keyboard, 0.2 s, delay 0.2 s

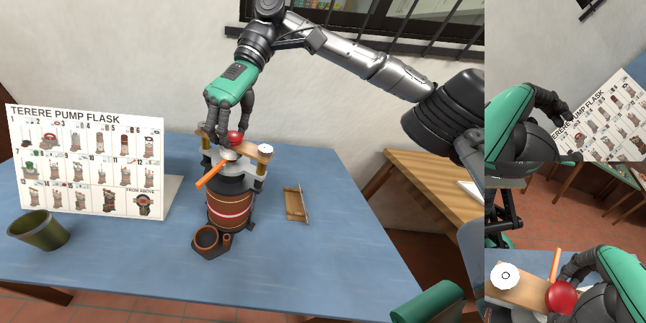R -8 179 292, 1 100 -1, -66 0 -75, 34, tips 16 21 124, 24 70 125, 5 70 123, -10 43 55, -22 42 51. L -456 0 100, 10 94 34, -28 35 -89, 40, tips 15 -19 124, 24 -74 126, 6 -74 125, -10 -41 66, -21 -39 60. Base. Head -19 27. Camera 469, 5 64 77, 100 -8 0

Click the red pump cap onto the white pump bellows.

R> r6 s1 x15
